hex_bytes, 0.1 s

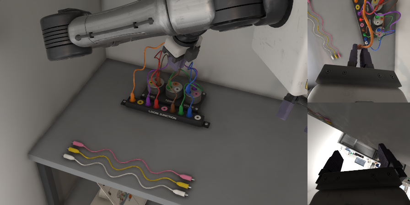R 398 844 863, -48 71 -52, 85 52 -7, 94. L 61 726 986, -19 96 22, 76 0 65, 11. Base. Camera 1827, 0 66 75, 100 0 0

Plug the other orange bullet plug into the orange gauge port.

80080080080080080000088B903836822835789FFF800800800
